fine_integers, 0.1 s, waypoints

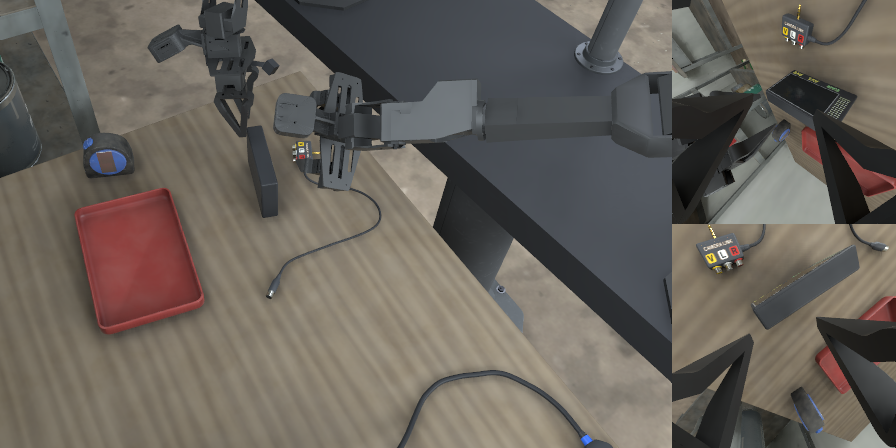R 454 -174 100, 13 32 -94, 58 75 33, 61. L 413 -76 121, 11 -72 -68, 57 61 -55, 58. Camera 827 459 827, -41 -44 -80, -79 61 6
45429,-17441,10018,9693,29144,5390,6100,41322,-7639,12074,7246,25106,-10267,5800

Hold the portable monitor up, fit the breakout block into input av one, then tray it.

45452,-17587,10744,8723,29400,5225,5799,39686,-8293,11700,7892,25620,-9372,5800
